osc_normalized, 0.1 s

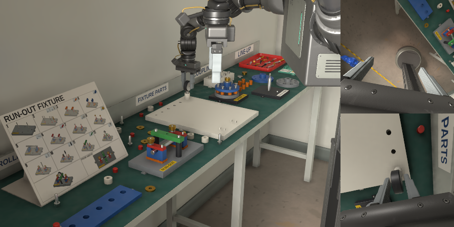R 449 -693 69, 0 0 -100, 84 -55 0, 33. L 400 329 442, 0 0 -100, 0 -100 0, 110. Base. Camera 486 1482 781, 2 -93 -37, -100 -2 0

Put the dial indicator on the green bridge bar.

[0.001, 0.001, -0.005, 0.000, 0.000, 0.000, 0.40, 0.000, 0.000, 0.000, 0.000, 0.000, 0.000, -1.00, 0.000, 0.000, 0.000]
